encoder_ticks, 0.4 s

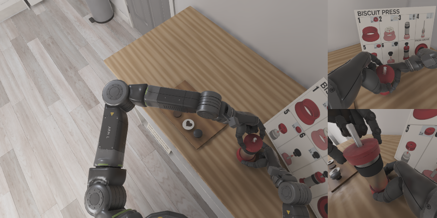R joints 72 14 -63 74 -91 47 -151, 555 126 882, -38 66 -64, 86 51 1, 58, tips 16 9 125, 24 80 125, 7 84 125, -10 43 56, -22 41 51. L joints 116 55 -100 103 97 -44 55, 551 134 1008, -7 -57 -82, -99 11 0, 36, tips 16 -12 124, 15 -82 125, 6 -45 63, -10 -41 57, -22 -41 52. Torso joints 207. Base. Camera 224 -10 1804, 16 47 -87, 84 -52 -13
2865,2211,1329,2891,1017,2587,332,58,16,9,125,24,80,125,7,84,125,-10,43,56,-22,41,51,3364,2669,913,3222,3151,1547,2677,36,16,-12,124,15,-82,125,6,-45,63,-10,-41,57,-22,-41,52,207,0,0,2048

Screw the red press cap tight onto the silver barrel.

2864,2210,1329,2889,1019,2589,329,42,16,31,123,23,70,124,6,73,123,-10,43,55,-21,41,52,3193,2540,1130,2902,3487,1264,2025,21,16,-33,121,17,-61,123,6,-45,63,-10,-42,56,-21,-41,52,207,0,0,2048
